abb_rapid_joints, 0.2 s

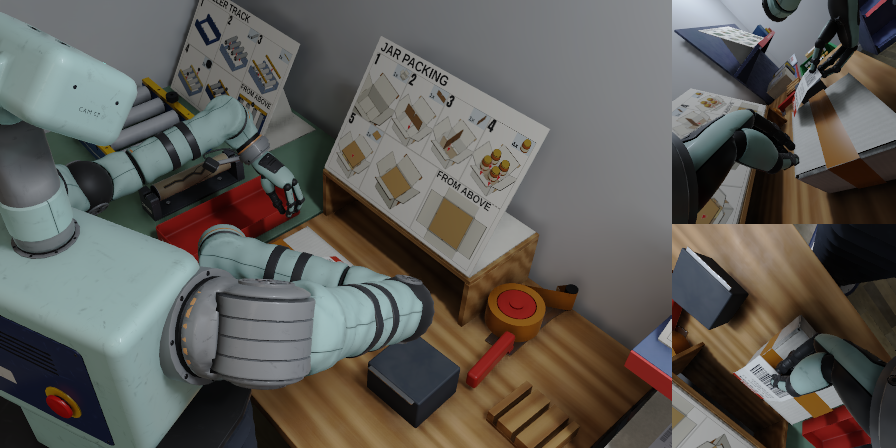R joints 51 25 -79 115 74 -141 -11, 384 -90 178, 88 -39 -27, -25 11 -96, 0, tips 13 34 104, 17 42 105, 4 43 105. L joints 50 15 -26 58 106 -94 -40, 519 25 183, -2 -18 -98, 6 98 -18, 5, tips 13 -31 105, 18 -48 105, 4 -48 105. Torso joints 396. Base. Camera -352 -512 1084, 66 33 -68, 44 -90 0
T_ROB_R: MoveAbsJ [51.3,25.5,-78.8,114.9,73.9,-140.9,-11.1], vmax, fine, tool0;
T_ROB_R: g_MoveTo 0.0;
T_ROB_R: Set_thumb [12.5,34.0,103.9];
T_ROB_R: Set_index [17.0,42.2,105.1];
T_ROB_R: Set_middle [3.6,42.8,104.8];
T_ROB_L: MoveAbsJ [50.4,14.8,-25.5,57.8,105.9,-93.9,-40.5], vmax, fine, tool0;
T_ROB_L: g_MoveTo 4.5;
T_ROB_L: Set_thumb [12.8,-30.7,104.8];
T_ROB_L: Set_index [17.8,-47.8,105.2];
T_ROB_L: Set_middle [3.6,-47.8,105.2];
Set_torso [395.8];
Set_base [0.0,0.0,0.0];

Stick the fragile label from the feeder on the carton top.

T_ROB_R: MoveAbsJ [55.0,19.5,-75.4,105.8,76.3,-135.6,-17.4], vmax, fine, tool0;
T_ROB_R: Set_thumb [13.7,45.2,99.6];
T_ROB_R: Set_index [16.9,35.0,101.8];
T_ROB_R: Set_middle [4.0,38.8,102.8];
T_ROB_L: g_MoveTo 4.2;
T_ROB_L: Set_thumb [12.8,-30.7,104.9];
T_ROB_L: Set_index [17.4,-47.7,105.4];
T_ROB_L: Set_middle [3.7,-47.9,105.2];
Set_base [0.1,0.2,0.0];
